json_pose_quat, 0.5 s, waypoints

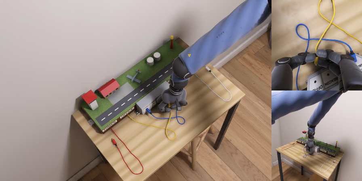R 415 -690 12, 14 0 -99, 98 11 14, 2, tips 0 -15 159, 15 7 160, -15 13 161. Base. Camera 482 -32 1384, 6 -49 -87, -100 3 -8
{"arm": {"position": [0.415, -0.690, 0.012], "rotation": [0.050, 0.666, 0.742, 0.048], "gripper": 0.002, "thumb": [0.000, -0.015, 0.159], "index": [0.015, 0.007, 0.160], "middle": [-0.015, 0.013, 0.161]}, "base": [0.000, 0.000, 0.000]}

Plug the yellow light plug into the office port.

{"arm": {"position": [0.407, -0.696, 0.033], "rotation": [0.048, 0.570, 0.820, 0.013], "gripper": 0.000, "thumb": [0.000, -0.001, 0.150], "index": [0.015, -0.003, 0.154], "middle": [-0.015, 0.000, 0.154]}}
